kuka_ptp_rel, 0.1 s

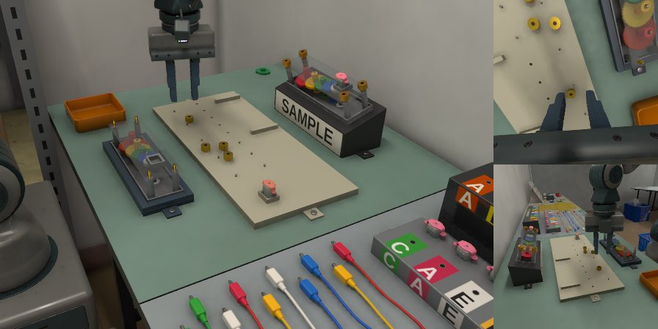R joints -3 2 13 117 0 61 -59, 422 102 901, -1 0 -100, -97 26 1, 28. Torso joints 333. Camera 112 -695 1275, 41 74 -53, 88 -48 1

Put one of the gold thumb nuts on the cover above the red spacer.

PTP_REL {A1 -0.33, A2 0.74, A3 0.07, A4 0.18, A5 -0.39, A6 -1.03, A7 2.21}
